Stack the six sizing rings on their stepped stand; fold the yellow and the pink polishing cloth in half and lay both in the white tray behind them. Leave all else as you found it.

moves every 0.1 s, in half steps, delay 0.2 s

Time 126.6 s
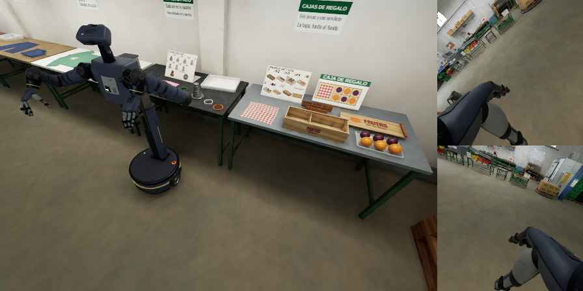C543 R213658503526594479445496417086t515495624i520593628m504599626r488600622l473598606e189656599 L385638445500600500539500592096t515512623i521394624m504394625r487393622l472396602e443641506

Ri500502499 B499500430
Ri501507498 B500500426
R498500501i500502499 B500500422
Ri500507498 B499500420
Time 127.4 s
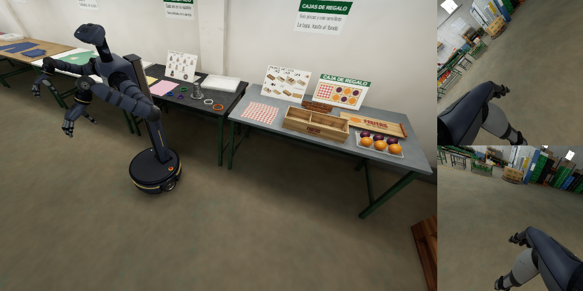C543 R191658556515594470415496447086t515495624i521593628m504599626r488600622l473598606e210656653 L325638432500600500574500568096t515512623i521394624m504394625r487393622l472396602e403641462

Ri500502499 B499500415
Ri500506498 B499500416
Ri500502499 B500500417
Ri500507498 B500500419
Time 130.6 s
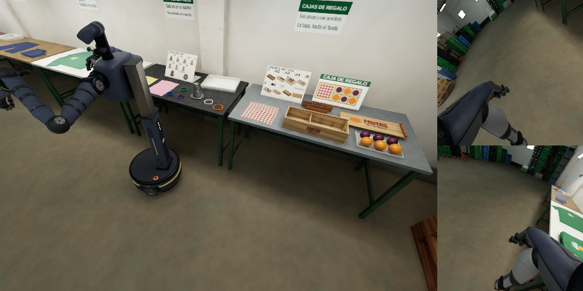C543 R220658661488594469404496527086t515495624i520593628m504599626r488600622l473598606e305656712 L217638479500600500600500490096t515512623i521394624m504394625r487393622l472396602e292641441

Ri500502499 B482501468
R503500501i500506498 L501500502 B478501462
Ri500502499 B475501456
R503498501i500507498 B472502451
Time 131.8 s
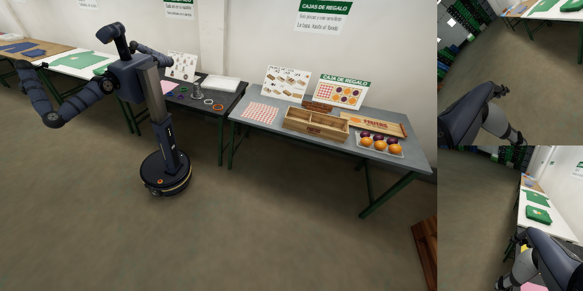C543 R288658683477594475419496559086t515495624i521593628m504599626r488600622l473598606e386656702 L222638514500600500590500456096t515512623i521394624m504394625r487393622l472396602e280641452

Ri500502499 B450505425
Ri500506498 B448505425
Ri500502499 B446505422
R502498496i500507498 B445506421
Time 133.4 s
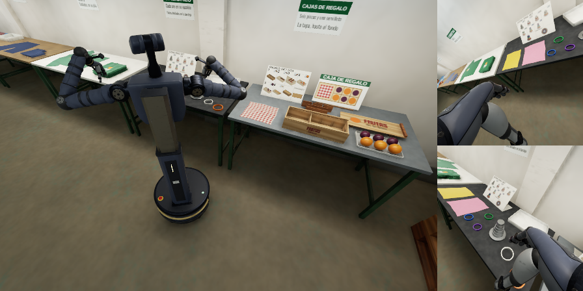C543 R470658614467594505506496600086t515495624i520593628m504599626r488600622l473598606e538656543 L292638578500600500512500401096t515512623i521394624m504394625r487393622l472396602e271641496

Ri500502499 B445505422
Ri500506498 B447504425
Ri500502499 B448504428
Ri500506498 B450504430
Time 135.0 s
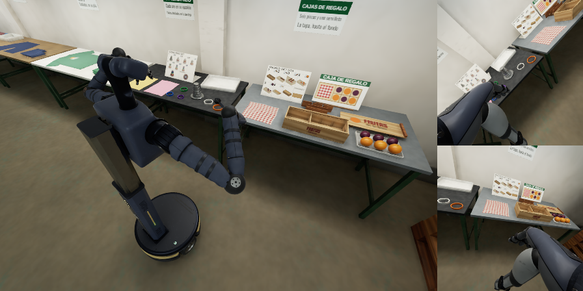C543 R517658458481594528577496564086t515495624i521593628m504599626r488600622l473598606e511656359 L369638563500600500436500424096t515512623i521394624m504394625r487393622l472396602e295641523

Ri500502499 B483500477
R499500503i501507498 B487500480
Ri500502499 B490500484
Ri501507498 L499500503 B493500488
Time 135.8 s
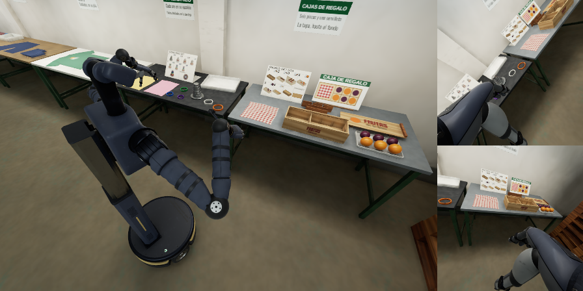C543 R512658434485594530584496554086t515495624i521593628m504599626r488600622l473598606e495655337 L377638556500600500427500432096t515512623i521394624m504394625r487393622l472396602e300641525

Ri500502499
Ri500506498
Ri500502499
Ri501507498
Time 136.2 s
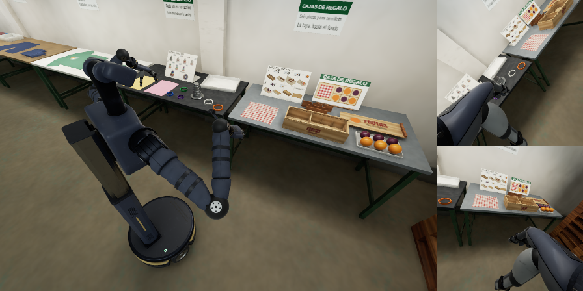C543 R512658434485594530584496554086t515495624i520593628m504599626r488600622l473598606e495656337 L377638556500600500427500432096t515512623i521394624m504394625r487393622l472396602e300641525

Ri500502499
Ri501507498
Ri500502499
Ri500506498
Ri500502499 B500500496
Ri500506498 B500500490
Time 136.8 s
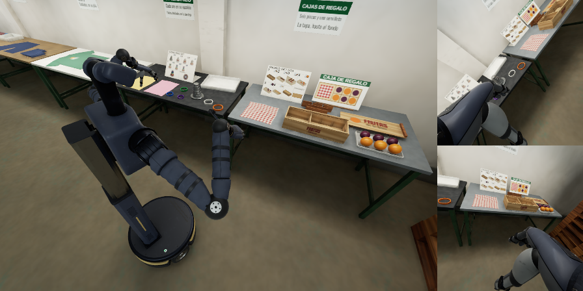C543 R512658434485594530584496554086t515495624i521593628m504599626r488600622l473598606e495655336 L378638556500600500427500432096t515512623i521394624m504394625r487393622l472396602e300641525

Ri500502499 B500500482
Ri500507498 B500500474
R501500497i500502499 L502500499 B500500466
Ri501507498 B500500460
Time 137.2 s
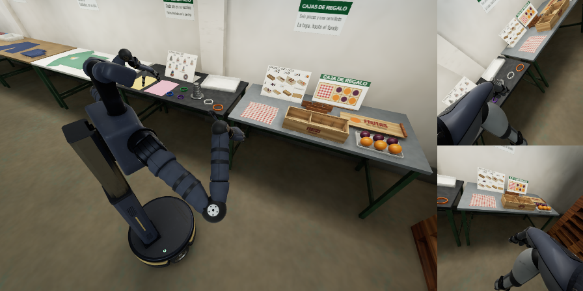C543 R513658429486594530586496551085t515495624i520592628m504599626r488600622l473598606e493655333 L383638556500600500424500435096t515512623i521394624m504394625r487393622l472396602e303641527

Ri500502499 L502500499 B500500454
Ri501506498 B500500447
Ri500502499 L502500499 B500500441
R501500497i500506498 B500500436
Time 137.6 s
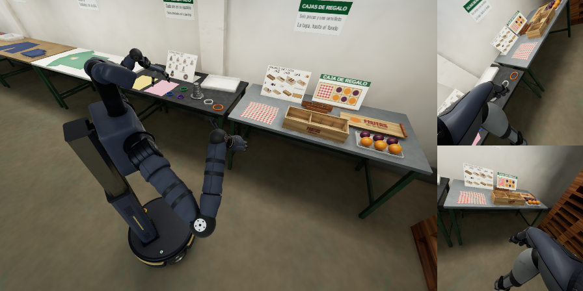C543 R514658412490594532592496540086t515495624i521593628m504599626r488600622l473598606e483655321 L401638555500600500417500444096t515512623i521394624m504394625r487393622l472396602e317641535

Ri500502499 L502498499 B500500432
Ri500506498 B501500427
Ri500502499 B501500423
Ri500507498 B500500420
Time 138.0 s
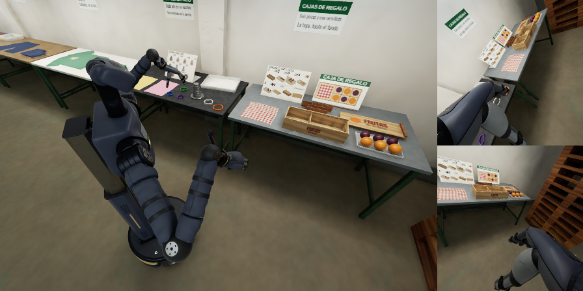C543 R512658386496594533598496521085t515495624i521592628m504599626r488600622l473598606e464655303 L428638548500600500408500462096t515512623i521394624m504394625r487393622l472396602e341641545

Ri500502499 B500500417
Ri501507498 L499500498 B500500416
R499500498i500502499 B500500414
Ri501507498 B500500414
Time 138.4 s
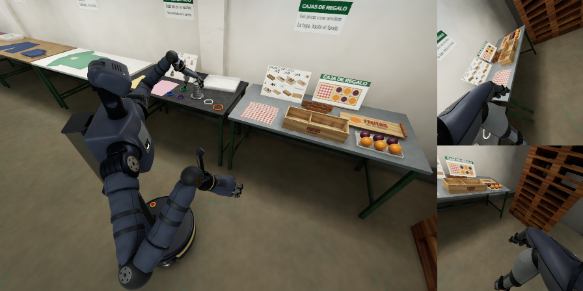C543 R502658355504594533600496497086t515495624i520592628m504599626r488600622l473598606e437655286 L460638532500600500401500485096t515512623i521394624m504394625r487393622l472396602e373641550

Ri500502499 B501500414
Ri500506498 B501500415
Ri500502499 B500500417
Ri500506498 B500500419
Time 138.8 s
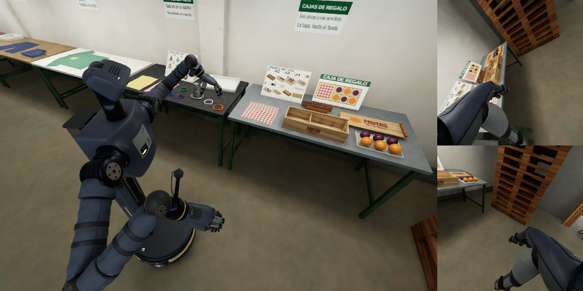C543 R484658326513594531596496472086t515495624i521593628m504599626r488600622l473598606e403655276 L488638508500600500401500510096t515512623i521394624m504394625r487393622l472396602e409641547

Ri500502499 B500500422
Ri501506498 B501500425
Ri500502499 B500500430
Ri500507498 B500500434
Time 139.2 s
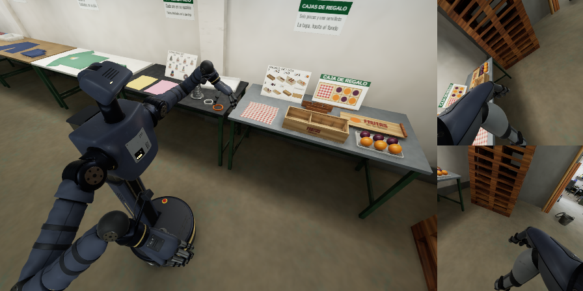C543 R461658304520594527587496450086t515495624i520592628m504599626r488600622l473598606e370655275 L508638480500600500406500533096t515512623i521394624m504394625r487393622l472396602e441640536

Ri500502499 B500500439
Ri500507498 L497498502 B501500445
R501500502i500502499 B500500452
Ri501506498 B500500458
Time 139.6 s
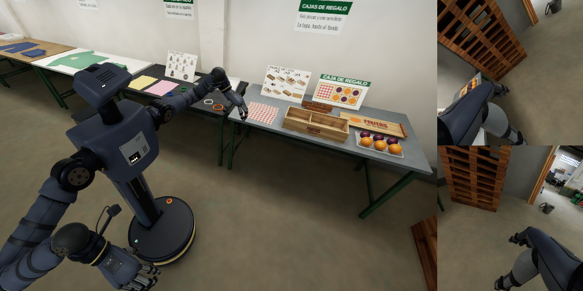C543 R439658291525594523576496435086t515495624i520593628m504599626r488600622l473598606e343655279 L519638454500600500414500551096t515512623i521394624m504394625r487393622l472396602e464640522

Ri500502499 B500500465
Ri501506498 L499500503 B500500472
Ri500502499 B500500480
R501500502i500506498 B500500487
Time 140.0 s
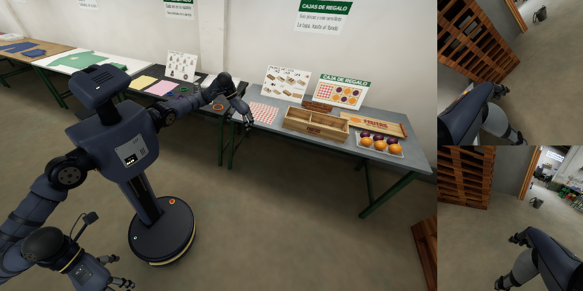C543 R425658285527594520567496426086t515495624i521592628m504599626r488600622l473598606e327656285 L523638438500600500420500561096t515512623i521394624m504394625r487393622l472396602e478641510

Ri500502499 L499500503
Ri500507498 B502500499
Ri500502499 L501500502 B505500501
R502500499i501507498 B508500501
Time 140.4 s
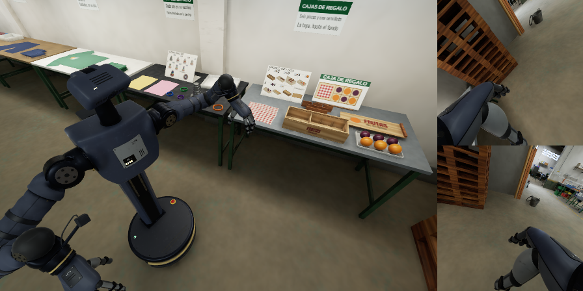C543 R421658283528594519565496424085t515495624i521592628m504599626r488600622l473598606e322656287 L523638433500600500422500563096t515512623i521394624m504394625r487393622l472396602e482641506

Ri500502499 B511500501
Ri500507498 B515500501
Ri500502499 B519500501
Ri500506498 B522500501
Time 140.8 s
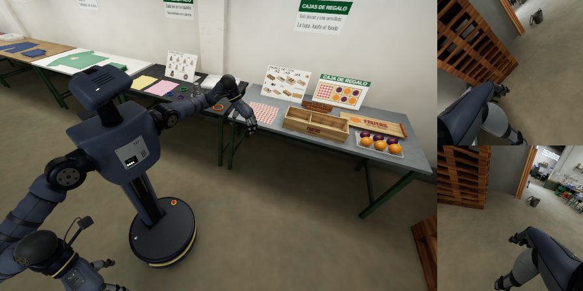C543 R424658281528594519565496424086t515495624i521593628m504599626r488600622l473598606e325655285 L526638432500600500422500563096t515512623i521394624m504394625r487393622l472396602e484641504

Ri500502499 B525500501
Ri501506498 B528500502
Ri500502499 B531500502
Ri501506498 B535500502
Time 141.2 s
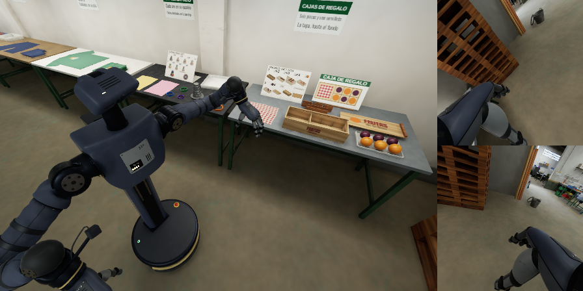C543 R432658275528594519566496425086t515495624i520592628m504599626r488600622l473598606e332655279 L534638426500600500422500562096t515512623i521394624m504394625r487393622l472396602e491641499

Ri500502499 B538500503
Ri500507498 B541501504
Ri500502499 B544501504
Ri500507498 B547500502
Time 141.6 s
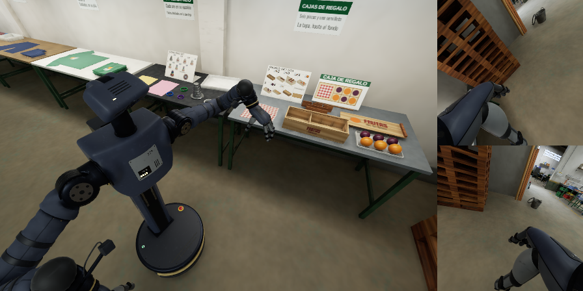C543 R448658265527594520567496425085t515495624i521592628m504599626r488600622l473598606e349655267 L547638417500600500421500561096t515512623i521394624m504394625r487393622l472396602e504641489

Ri500502499 B549500501
Ri500506498 B552500504
Ri500502499 B555501506
Ri501506498 B557501505
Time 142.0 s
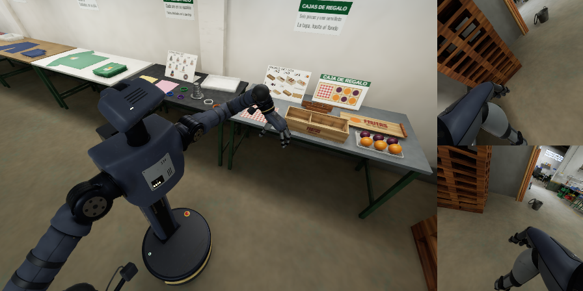C543 R463658254527594520567496426086t515495624i520593628m504599626r488600622l473598606e361655257 L561638407500600500421500561096t515512623i521394624m504394625r487393622l472396602e516641480

R503500501i500502499 B559501504
Ri501507498 B562500503
Ri500502499 B564500504
Ri500507498 B566500506
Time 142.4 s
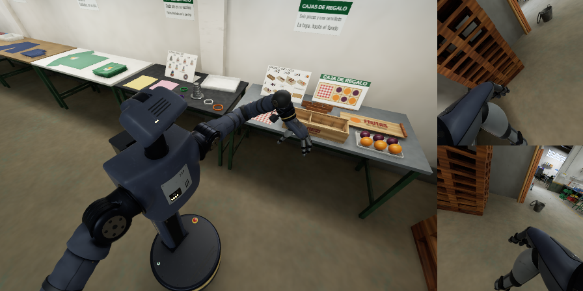C543 R485658240527594520568496427085t515495624i521592628m504599626r488600622l473598606e383655241 L581638395500600500420500559096t515512623i521394624m504394625r487393622l472396602e533641467

Ri500502499 B567501507
Ri500506498 B569501506
Ri500502499 B571501505
Ri501506498 B573500505
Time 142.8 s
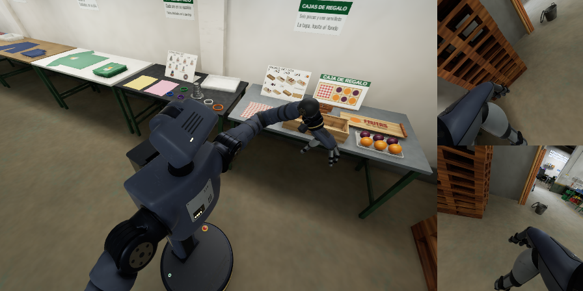C543 R510658224526594521570496428086t515495624i521593628m504599626r488600622l473598606e408655224 L603638381500600500419500558096t515512623i521394624m504394625r487393622l472396602e554641452

Ri500502499 B574500505
Ri500506498 B574501506
Ri500502499 B575501508
Ri500507498 B576501506
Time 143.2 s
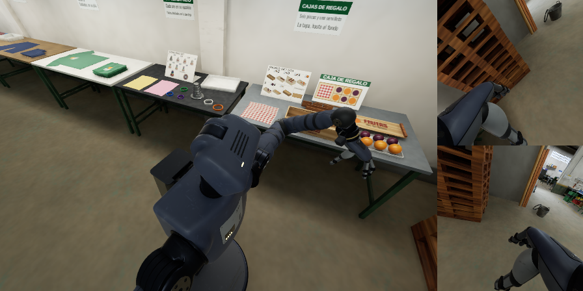C543 R537658207526594521571496429085t515495624i521592628m504599626r488600622l473598606e435655205 L628638365500600500418500557096t515512623i521394624m504394625r487393622l472396602e578641436

Ri500502499 B578500505
Ri501507498 B578500506
Ri500502499 B578501507
Ri501507498 B578501507
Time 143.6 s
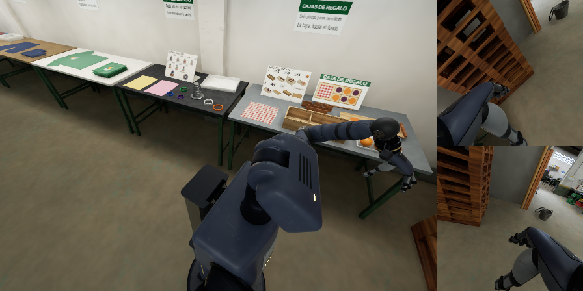C543 R567658190526594522572496431086t515495624i520592628m504599626r488600622l473598606e465655186 L654638349500600500417500555096t515512623i521394624m504394625r487393622l472396602e603641419

Ri500502499 B578500505
Ri500506498 B578500505
Ri500502499 B578501507
Ri500506498 B578501508
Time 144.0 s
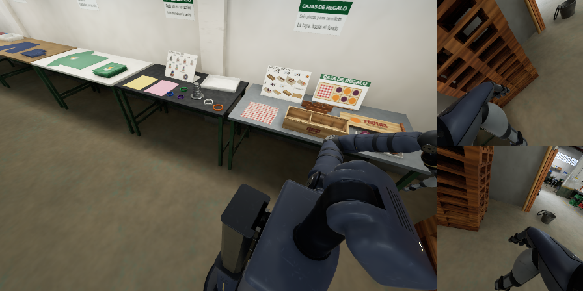C543 R597658173525594522573496432086t515495624i521593628m504599626r488600622l473598606e495655167 L682638334500600500416500554096t515512623i521394624m504394625r487393622l472396602e629641403

Ri500502499 B577500506
Ri500506498 B576500505
Ri500502499 B576500507
Ri501507498 B575501508
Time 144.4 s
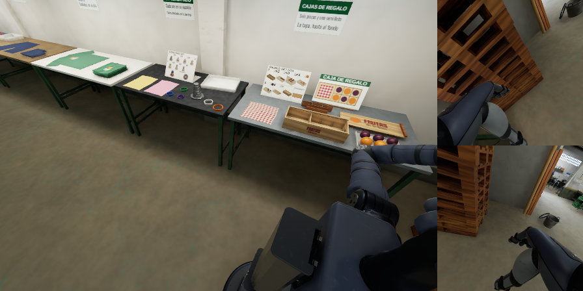C543 R628658156525594523575496434085t515495624i520592628m504599626r488600622l473598606e526655149 L709638319500600500415500552096t515512623i521394624m504394625r487393622l472396602e655641387

Ri500502499 B573501507
Ri501507498 B572500505
Ri500502499 B570500504
Ri500506498 B569500506
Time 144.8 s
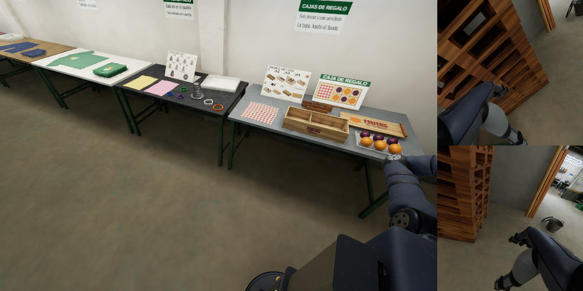C543 R658658141524594523576496435086t515495624i521592628m504599626r488600622l473598606e556655131 L736638306500600500413500550096t515512623i521394624m504394625r487393622l472396602e680641373

Ri500502499 B567501507
Ri500506498 B565501506
Ri500502499 B563500505
Ri501506498 B561500503
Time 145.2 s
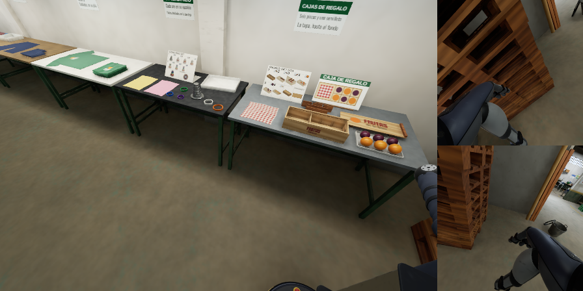C543 R686658128524594524577496437086t515495624i521592628m504599626r488600622l473598606e584655116 L760638294500600500413500548096t515512623i521394624m504394625r487393622l472396602e704641359

Ri500502499 B559500505
Ri500507498 B557500506
Ri500502499 B554500505
Ri500507498 B551500505
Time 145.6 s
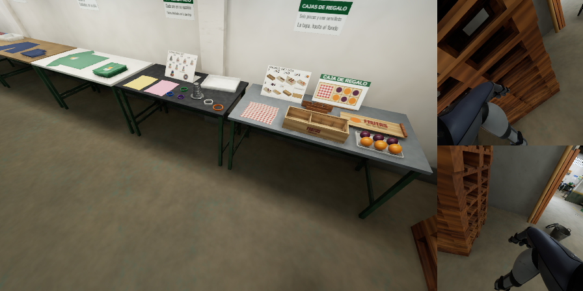C543 R710658116524594524578496438085t515495624i521592628m504599626r488600622l473598606e609655103 L782638283500600500412500547096t515512623i521394624m504394625r487393622l472396602e725641348

Ri500502499 B549500505
Ri501507498 B546500504
Ri500502499 B543500504
Ri501506498 B540500504
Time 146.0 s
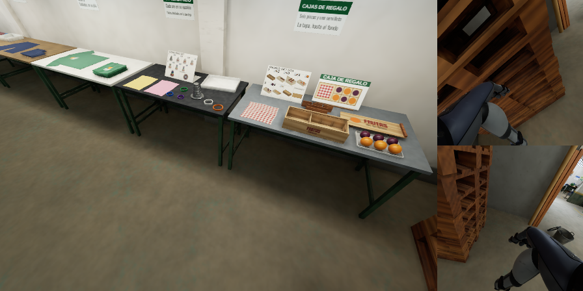C543 R730658107523594524579496439086t515495624i520593628m504599626r488600622l473598606e630655092 L801638275500600500411500546096t515512623i521394624m504394625r487393622l472396602e743641338

Ri500502499 B537500504
Ri500506498 B534500503
Ri500502499 B531500503
Ri500506498 B528500503
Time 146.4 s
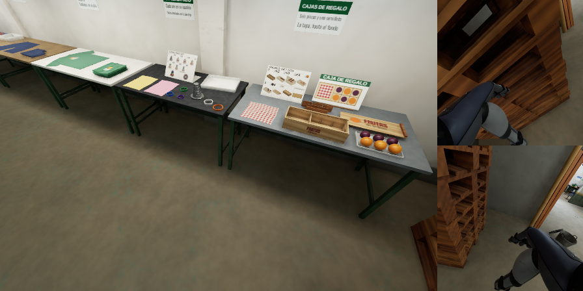C543 R746658100523594524579496439086t515495624i521592628m504599626r488600622l473598606e647655084 L815638268500600500411500545096t515512623i521394624m504394625r487393622l472396602e758641331

Ri500502499 B524500502
Ri500507498 B521500502
Ri500502499 B517500502
Ri501507498 B514500501
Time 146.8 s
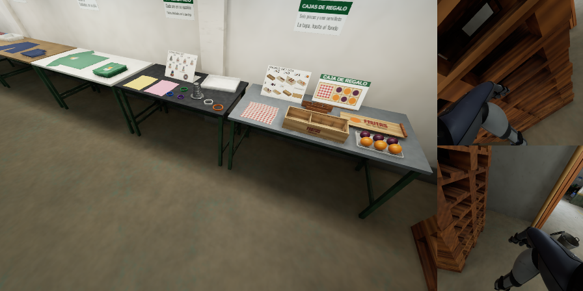C543 R758658095523594525580496440085t515495624i520592628m504599626r488600622l473598606e659655078 L825638264500600500411500545096t515512623i521394624m504394625r487393622l472396602e768641326

Ri500502499 B510500501
Ri501506498 B507500501
Ri500502499 B504500501
Ri500506498
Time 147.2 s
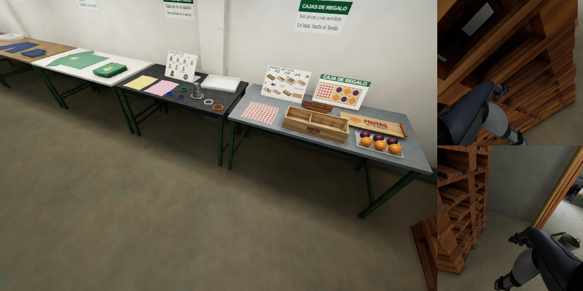C543 R763658093523594525580496440086t515495624i521593628m504599626r488600622l473598606e665655075 L830638262500600500410500544096t515512623i521394624m504394625r487393622l472396602e773641324

Ri500502499
Ri500506498
Ri500502499
Ri501507498
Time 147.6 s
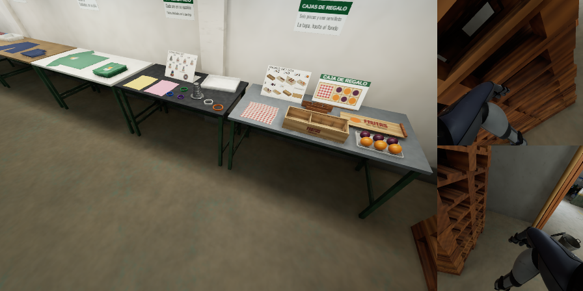C543 R763658093523594525580496440085t515495624i521592628m504599626r488600622l473598606e666655075 L830638262500600500410500544096t515512623i521394624m504394625r487393622l472396602e774641323

Ri500502499
Ri500507498
Ri500502499
Ri500507498
Ri500502499
Ri501506498
Ri500502499 B496500500
Ri501506498 B489500500
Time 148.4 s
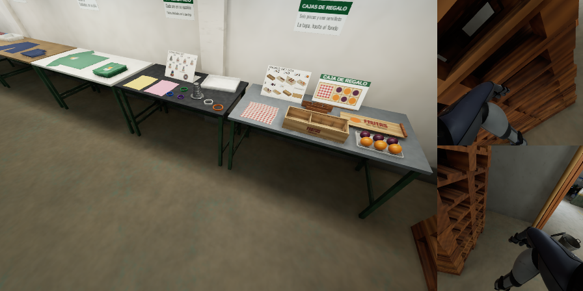C543 R763658093523594525580496440086t515495624i520593628m504599626r488600622l473598606e666655075 L830638262500600500410500544096t515512623i521394624m504394625r487393622l472396602e774641324

Ri500502499 B482500500
Ri500506498 B475500500
Ri500502499 B468500501
Ri500507498 B461500501
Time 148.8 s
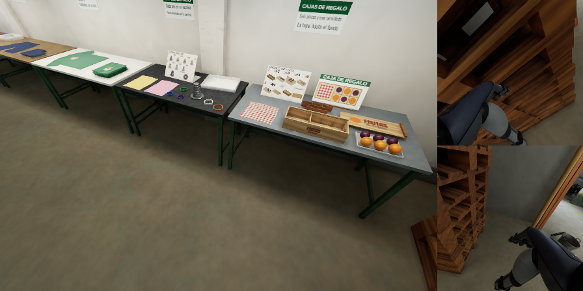C543 R760658094522594525580497440086t515495624i521593628m504599626r488600622l473598606e662655077 L827638264500600500410500544096t515512623i521394624m504394625r487393622l472396602e770641325

Ri500502499 B455500501
Ri500507498 B449500500
Ri500502499 B444500500
Ri501506498 B439500500
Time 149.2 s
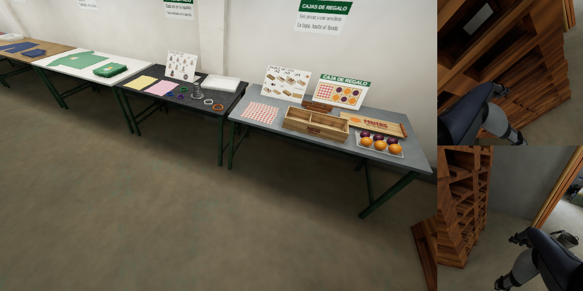C543 R746658102523594525580497440086t515495624i520593628m504599626r488600622l473598606e648655084 L813638271500600500410500544096t515512623i521394624m504394625r487393622l472396602e756641332

Ri500502499 B436500501
Ri501506498 B432500501
Ri500502499 B430500500
Ri500507498 B428500500
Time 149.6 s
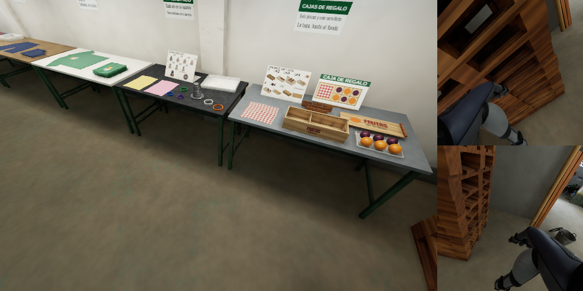C543 R723658113523594525580496440086t515495624i521593628m504599626r488600622l473598606e625655095 L789638282500600500410500544096t515512623i521394624m504394625r487393622l472396602e733641344

Ri500502499 B427500500
Ri500507498 B426500500
Ri500502499 B426500500
Ri500506498 B427500501
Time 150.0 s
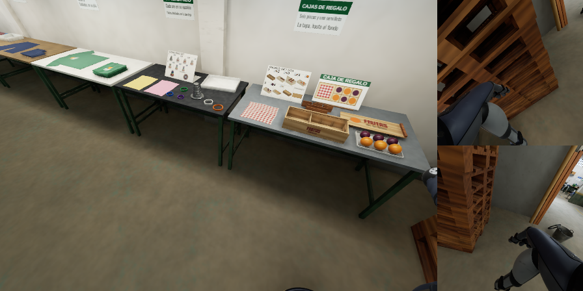C543 R695658127523594525580496440086t515495624i521593628m504599626r488600622l473598606e598655108 L762638296500600500410500544096t515512623i521394624m504394625r487393622l472396602e705641357

Ri500502499 B429500501
Ri501506498 B432500500
Ri500502499 B435500500
Ri501506498 B439500500
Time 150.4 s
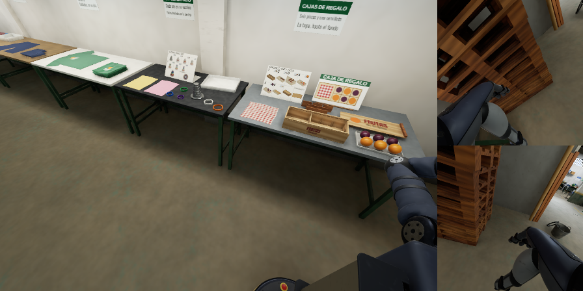C543 R667658141523594525580496441086t515495624i520593628m504599626r488600622l473598606e570655122 L734638310500600500410500544096t515512623i521394624m504394625r487393622l472396602e677641371

Ri500502499 B443500500
Ri500507498 B449500500
Ri500502499 B454500500
Ri500507498 B460500500
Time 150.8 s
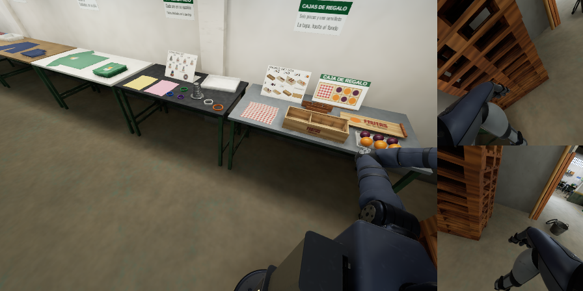C543 R644658152523594525580496441086t515495624i521593628m504599626r488600622l473598606e547655134 L710638322500600500410500544096t515512623i521394624m504394625r487393622l472396602e653641383

Ri500502499 B467500500
Ri500507498 B474500501
Ri500502499 B480500501
Ri501506498 B488500500
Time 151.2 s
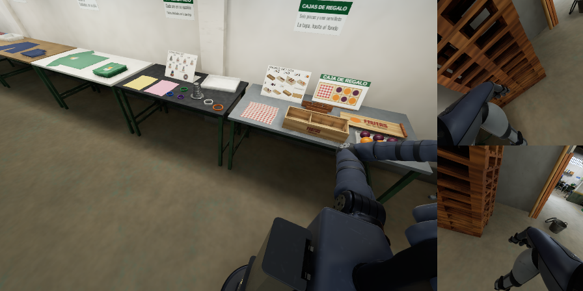C543 R628658160523594525580496441086t515495624i520593628m504599626r488600622l473598606e531655141 L694638330500600500410500544096t515512623i521394624m504394625r487393622l472396602e638641390

Ri500502499 B495500499
Ri501506498
Ri500502499
Ri500506498
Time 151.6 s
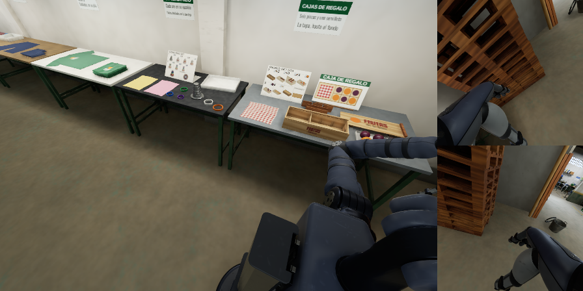C543 R623658163523594525580496441086t515495624i521593628m504599626r488600622l473598606e526655144 L689638332500600500410500544096t515512623i521394624m504394625r487393622l472396602e632641393

Ri500502499
Ri500507498
Ri500502499
Ri501507498
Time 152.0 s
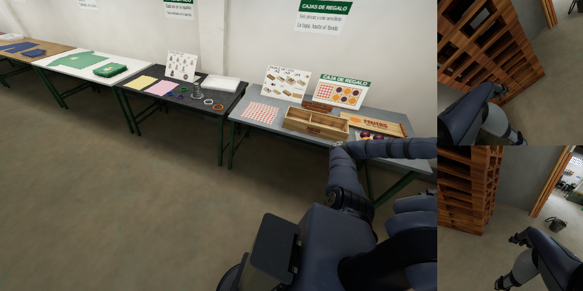C543 R623658162523594525580496441086t515495624i521593628m504599626r488600622l473598606e526655144 L689638332500600500410500544096t515512623i521394624m504394625r487393622l472396602e633641393

Ri500502499
Ri500506498
Ri500502499
R500502500i500506498 L500502500
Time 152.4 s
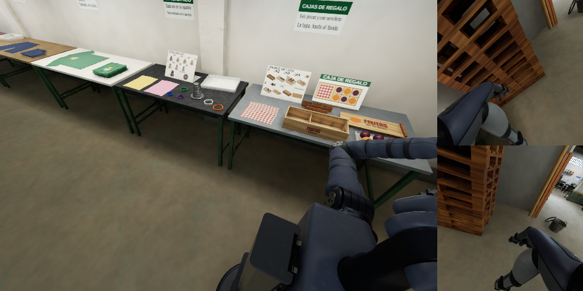C543 R623658162523594525580496441086t515495624i521593628m504599626r488600622l473598606e526655144 L689638332500600500410500544096t515512623i521394624m504394625r487393622l472396602e633641393

R500506500i500502499e500506500 L500506500e500506500
R500514500i501507498e500514500 L500514500e500514500
R500522500i500502499e500522500 L500522500e500522500
R500528500i501507498e500530500 L500528500e500528500
